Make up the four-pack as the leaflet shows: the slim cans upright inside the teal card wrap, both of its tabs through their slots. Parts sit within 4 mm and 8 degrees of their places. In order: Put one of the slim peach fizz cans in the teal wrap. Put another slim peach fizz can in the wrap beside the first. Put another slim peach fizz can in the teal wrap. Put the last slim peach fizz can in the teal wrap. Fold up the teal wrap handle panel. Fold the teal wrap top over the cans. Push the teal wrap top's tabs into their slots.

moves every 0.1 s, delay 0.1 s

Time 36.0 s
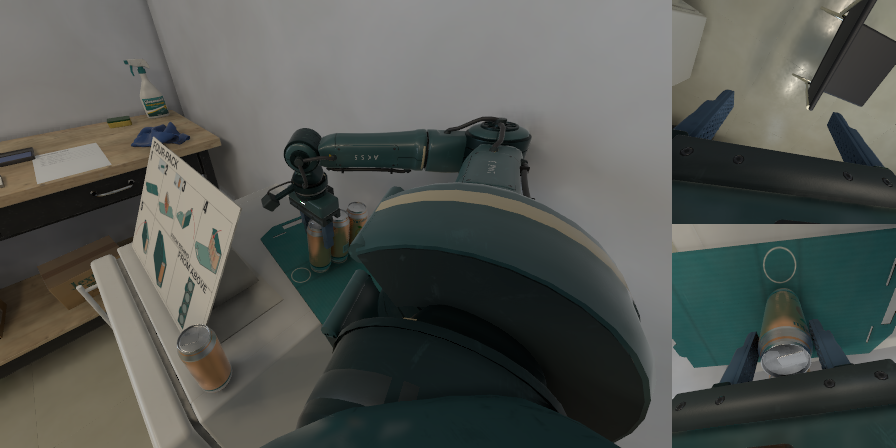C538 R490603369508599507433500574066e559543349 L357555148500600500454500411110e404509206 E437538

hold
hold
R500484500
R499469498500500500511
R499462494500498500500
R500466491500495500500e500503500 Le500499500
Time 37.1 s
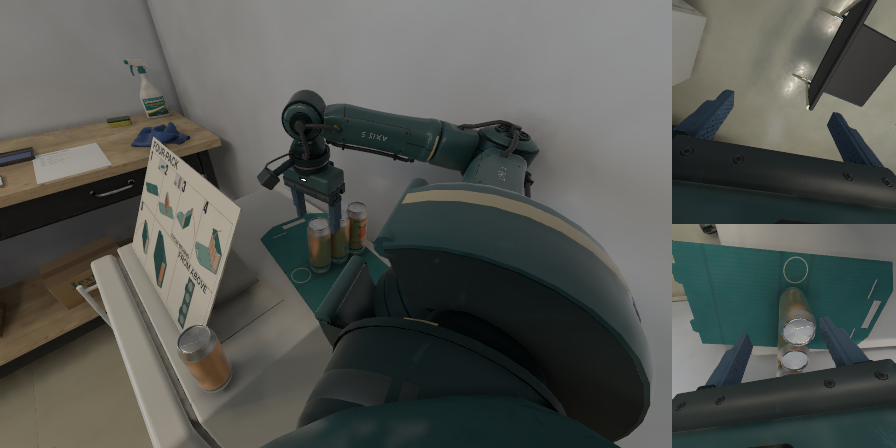C538 R491587361505600506417501556079e562546347 L357555148500600500454500411110e404509206 E437538

R504500480497483501500
R504500480497482501500
R504500480497482501500
R503500481497483501500
R501499481498482501500e504505497
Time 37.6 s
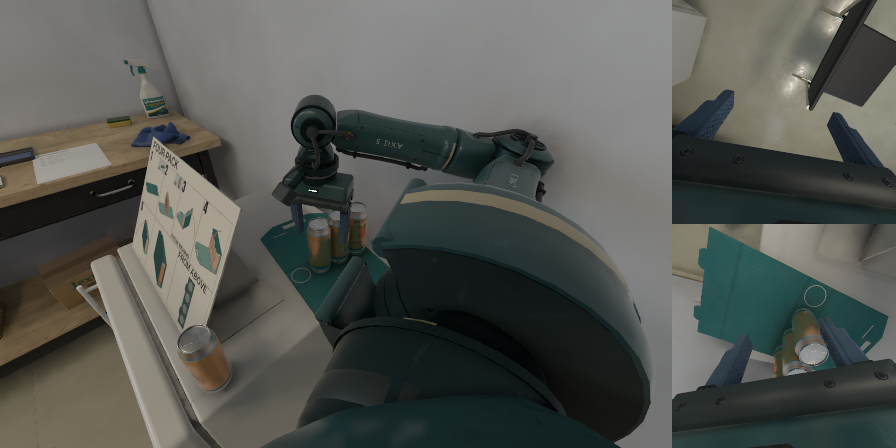C538 R493586350501600502403501525079e566547344 L357555148500600500454500411110e404509206 E437538

R500499481498482501500e499505499
R497500479497483501500
R489501468495486500500
R481501458494489499500
R475501454493490499500
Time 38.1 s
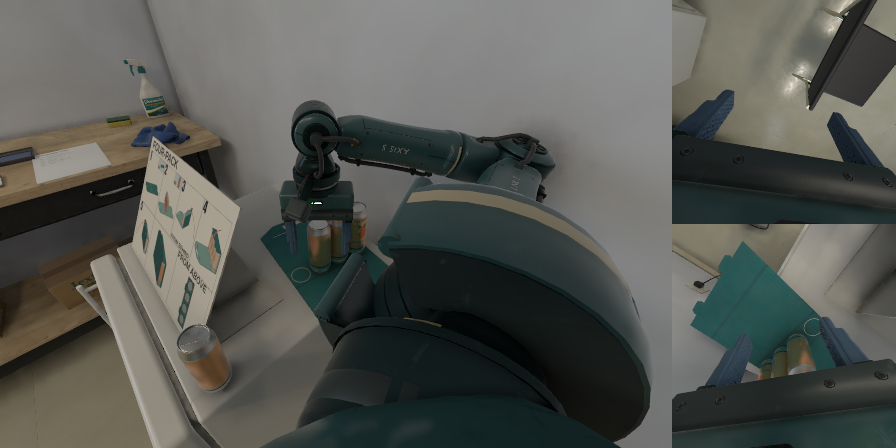C538 R490586336500600496400500496079e562545347 L357554148500600500454500411110e404509206 E437538

R471501454493490499500
R469501456493490499500
R467502458493491500500e448475517
R461501465495494500500
R456500473497497500500
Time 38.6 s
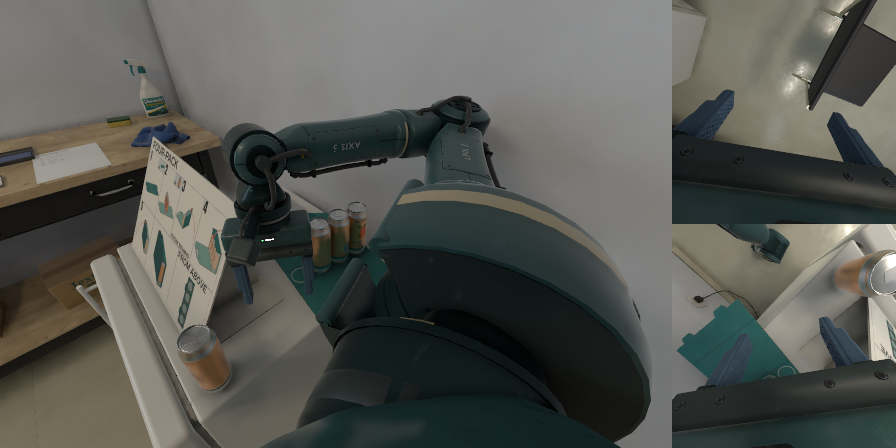C538 R475587313504599485403500478079e535533357 L357555148500600500454500411110e404509206 E437538

R452501479
R451501485
R459501489
R469500492
R483500496
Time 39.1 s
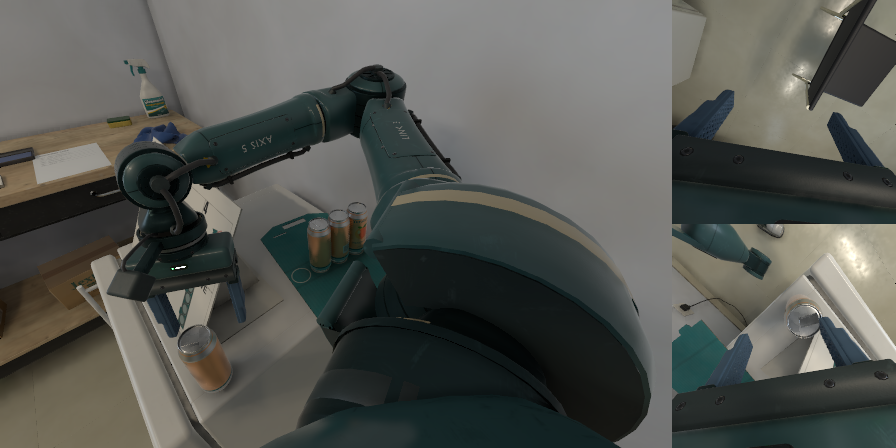C538 R452588304505599484403501476079e508527357 L357555148500600500454500411110e404509206 E437538

R494500499
hold
hold
R500512499499500501496e499501499
R500524497
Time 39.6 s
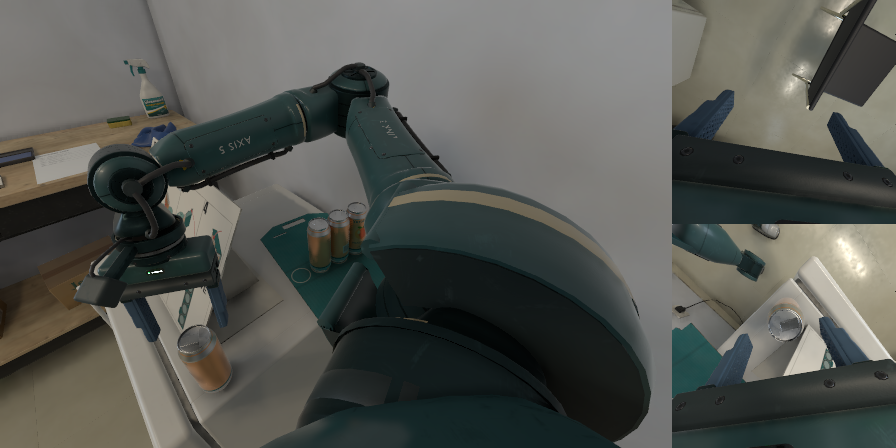C538 R449589303504598483403500476077e507527356 L357555148500600500454500411110e404509206 E437538

R501529497
R501527497
R500524498
R500520499
R500511500
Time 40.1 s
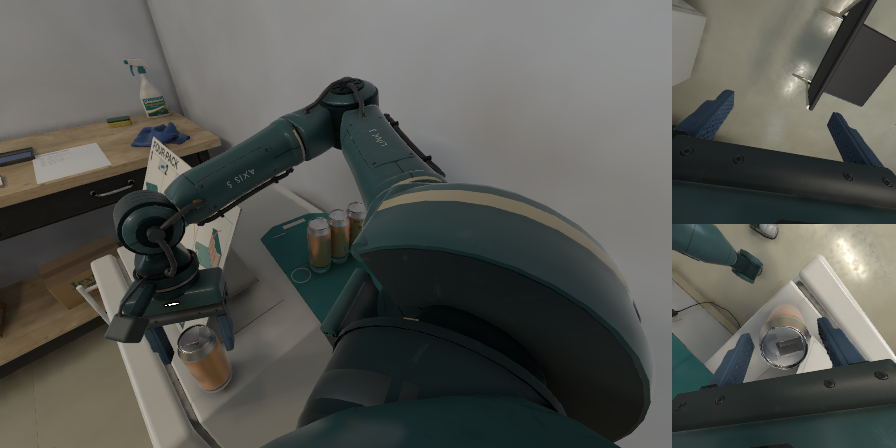C538 R449603302504598483403499476075e505532357 L357555148500600500454500411110e404509206 E437538

hold
R500500500
R500500500500499500472
hold
R500500500500500500500
hold
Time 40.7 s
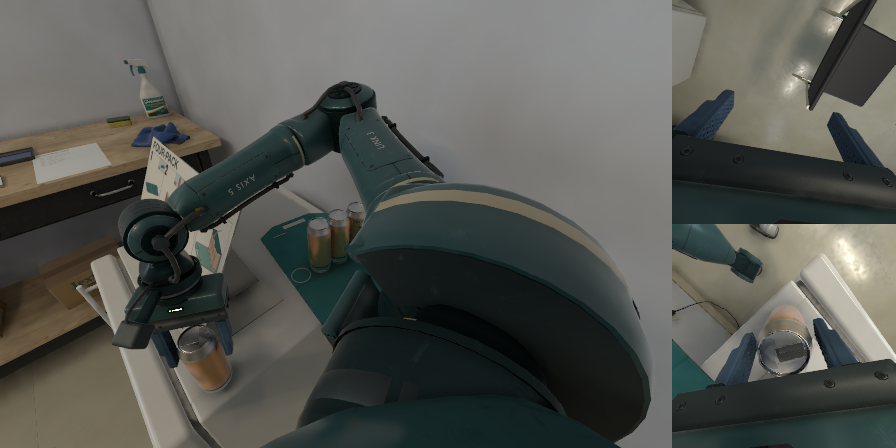C538 R449604302504598483403499475057e504532357 L357555148500600500454500411110e404509206 E437538

hold
hold
R500498500500500500493
R500491500500500500504
R500482500
R500479500
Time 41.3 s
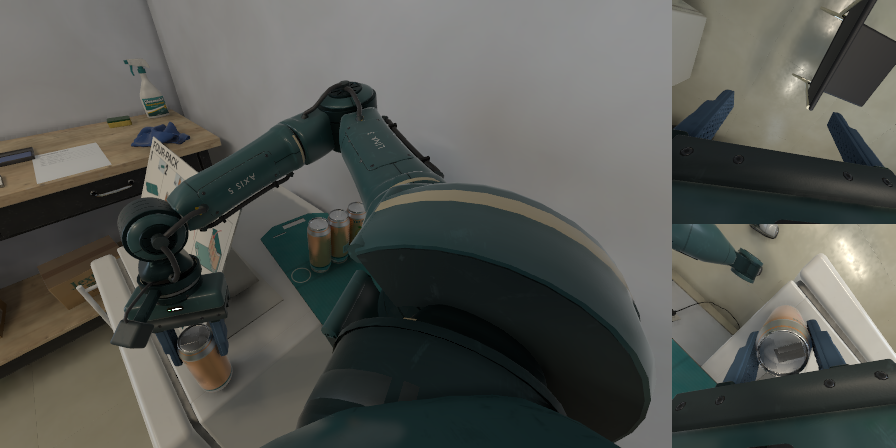C538 R449601302504598483403499476052e505531357 L357555148500600500454500411110e404509206 E437538

R500481500
R499488500
R500495500
hold
hold
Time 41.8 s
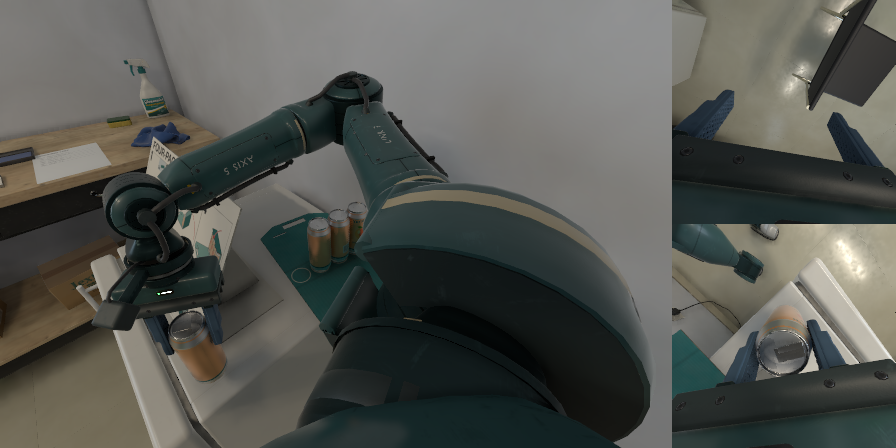C538 R449595302504598483403499475052e506529356 L357555148500600500454500411110e404509206 E437538

R512489501500500501500
R525480504499501503500e535494504
R536483512499502503500
R543491519499503500500
R546496524499503499500
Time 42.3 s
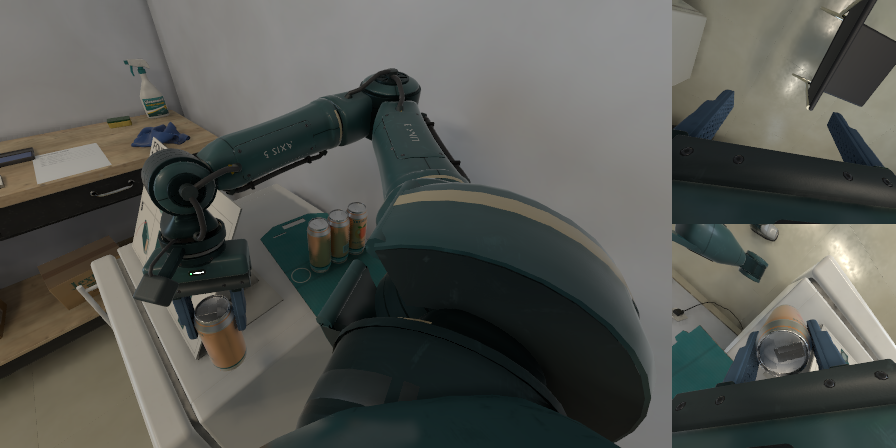C538 R463589307500598482402496478052e526531358 L357555148500600500454500411110e404509206 E437538

R545497525499504499500
R540498526500506499500
R532499526500508498500
R522499523500511498500
R515499520500515498500
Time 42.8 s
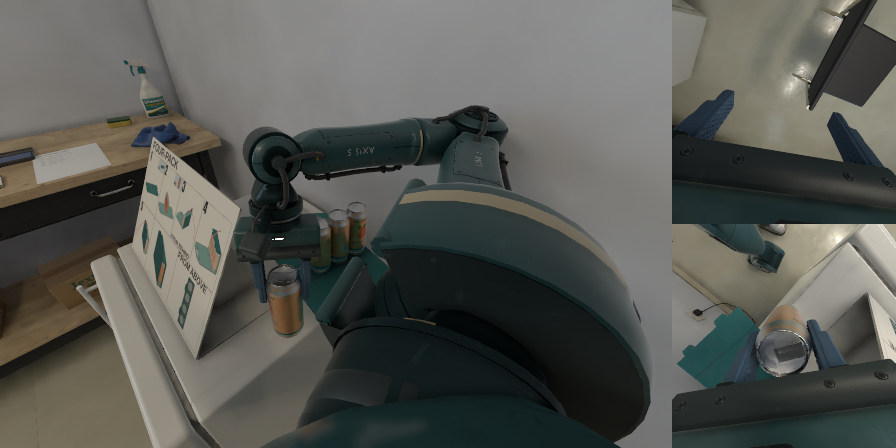C538 R482588320499598480400497491052e554542351 L357555148500600500454500411110e404509206 E437538

R511500518500516498500
R510500519500517498500
R509500519500517499500
R509499519500517500500
R509499519500516500500e514511489
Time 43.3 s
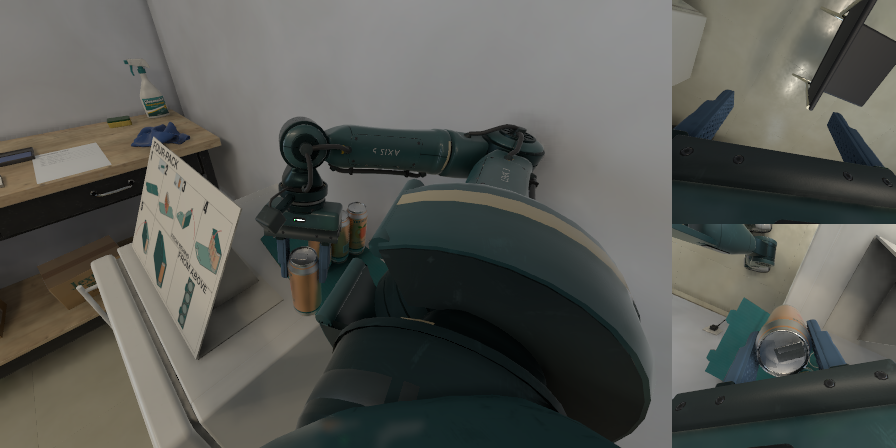C538 R488588329495598481402499522052e564546345 L357555148500600500454500411110e404509206 E437538

R509500520500516499500
R508500520500517499500
R507500519500517499500
R505501518501516499500
R502502518501516499500
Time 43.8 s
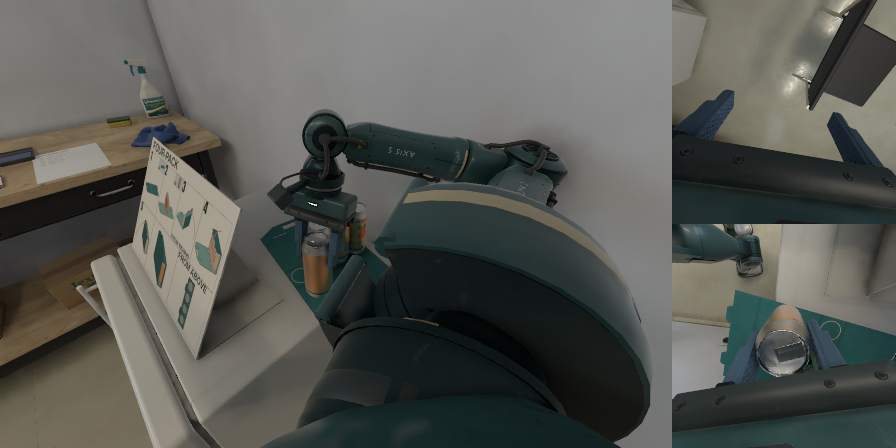C538 R492589340491598483414501551052e570550341 L357555148500600500454500411110e404509206 E437538

R498503516500517499500
R496504515500517499500
R493505513501516498500
R490505512501516499500
R489506512501516499500e493499506
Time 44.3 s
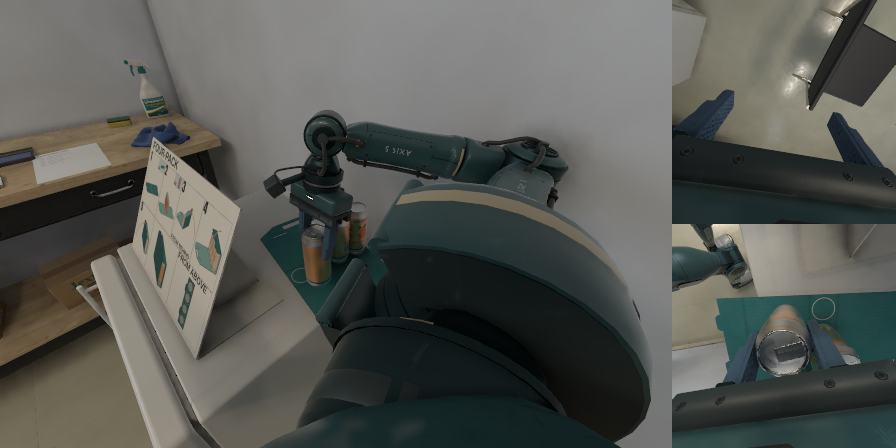C538 R489592348489599487433502575052e568548342 L357555148500600500454500411110e404509206 E437538

R488507512500517500500
R487507512500517500500
R487506511501516501500
R489505510502513501500
R492504507501510501500
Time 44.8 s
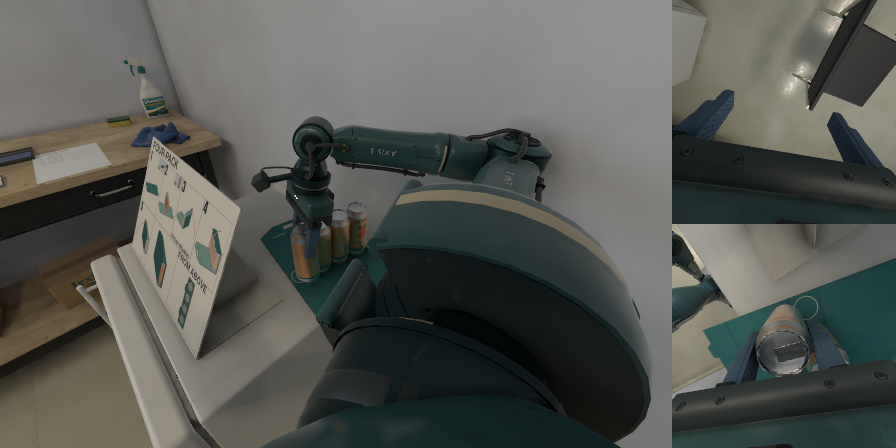C538 R482596354485599492458501591052e564546346 L357555148500600500454500411110e404509206 E437538

hold
hold
R500499500501500501500
hold
R500499500500500500500
